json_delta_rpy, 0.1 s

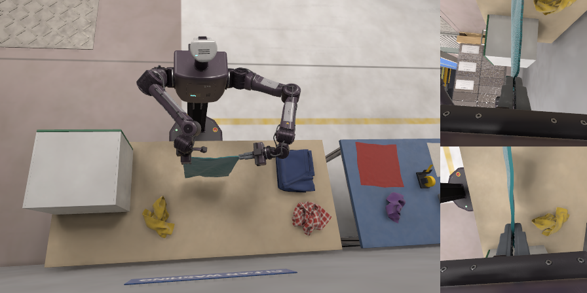R 539 -77 1371, 0 9 -100, 100 -1 0, 3. L 542 194 1381, -1 -88 -47, 100 -1 0, 2. Base. Camera 936 -74 2686, -32 12 -94, 5 99 10

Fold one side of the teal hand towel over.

{"right": {"position": {"x": -0.1, "y": 0.3, "z": 0.1}, "grip": 0.00}, "left": {"position": {"x": -0.1, "y": 0.3, "z": 0.0}, "grip": 0.00}, "base": {"forward": 6.1, "left": 22.2, "turn_left": 0.0}}
